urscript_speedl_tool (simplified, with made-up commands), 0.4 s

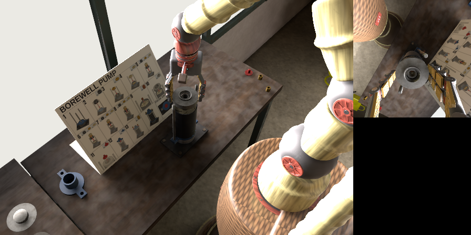R 25 807 681, 0 100 0, -99 0 11, 85. Base. Camera 1060, 0 81 59, 100 1 0

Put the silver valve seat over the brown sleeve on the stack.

speedl(in_tool([0.000, 0.001, 0.053, 0.00, 0.00, 0.00]), a=5)
rq_move(109)
set_base([0.000, 0.000, 0.000])
